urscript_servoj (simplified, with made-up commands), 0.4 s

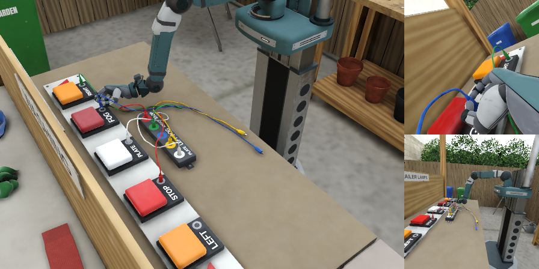R joints 20 85 82 -67 84, 721 -200 65, 93 30 -20, 30 -95 -2, 1, tips 19 35 106, 19 56 108, 6 45 62. Torso joints 779. Base. Camera 1110 1033 1005, -43 -60 -67, -81 59 0
servoj([0.3446, 1.4912, 1.4231, -1.1747, 1.4666])
rq_move(252)
set_thumb([0.019, 0.035, 0.106])
set_index([0.019, 0.056, 0.108])
set_middle([0.006, 0.045, 0.062])
set_torso([0.779])
set_base([0.000, 0.000, 0.0000])

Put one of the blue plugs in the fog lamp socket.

servoj([0.3449, 1.5160, 1.3974, -1.1731, 1.4666])
rq_move(255)
set_thumb([0.019, 0.042, 0.103])
set_index([0.020, 0.047, 0.101])
set_middle([0.006, 0.046, 0.061])
set_base([0.000, 0.000, -0.0002])
